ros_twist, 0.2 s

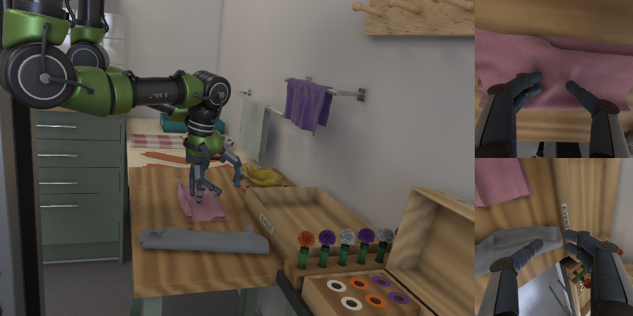R 403 -86 137, 54 1 -84, 84 -8 54, 33, tips 0 -26 146, 12 24 147, -12 24 147. L 370 130 20, 0 -1 -100, 3 -100 1, 36, tips 0 27 146, 12 -26 147, -12 -26 147. Camera 199 -919 455, 25 93 -28, 97 -23 10

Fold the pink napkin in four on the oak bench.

right_twist: {linear: {x: 0.000, y: 0.000, z: 0.000}, angular: {x: 0.00, y: 0.00, z: 0.00}}
right_gripper: {position: 0.033}
right_thumb: {thumb_x: 0.000, thumb_y: 0.000, thumb_z: 0.000}
right_index: {index_x: 0.000, index_y: 0.000, index_z: 0.000}
right_middle: {middle_x: 0.000, middle_y: 0.000, middle_z: 0.000}
left_twist: {linear: {x: -0.001, y: -0.001, z: -0.013}, angular: {x: 0.00, y: 0.00, z: 0.00}}
left_gripper: {position: 0.036}
left_thumb: {thumb_x: 0.000, thumb_y: 0.000, thumb_z: 0.000}
left_index: {index_x: 0.000, index_y: 0.000, index_z: 0.000}
left_middle: {middle_x: 0.000, middle_y: 0.000, middle_z: 0.000}
